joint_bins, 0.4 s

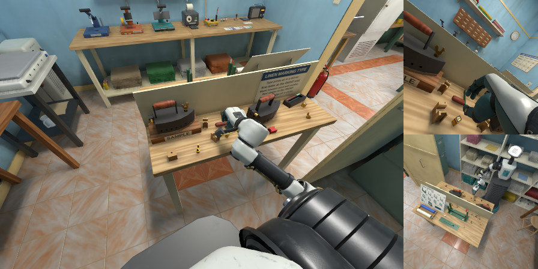R joints -12 42 128 -2 -59 51, 454 -380 129, 43 -11 -90, 85 -29 44, 19, tips 15 29 124, 23 63 125, 6 64 125, -10 41 65, -22 39 59. Torso joints 354. Base. Head -29 47. Camera 75 -43 613, 57 -32 -75, -48 -88 1

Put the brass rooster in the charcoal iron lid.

141 120 140 179 107 60 53 127 126 129 128 130 129 128 130 129 128 128 128 128 128 129 128 128 128 128 128 128
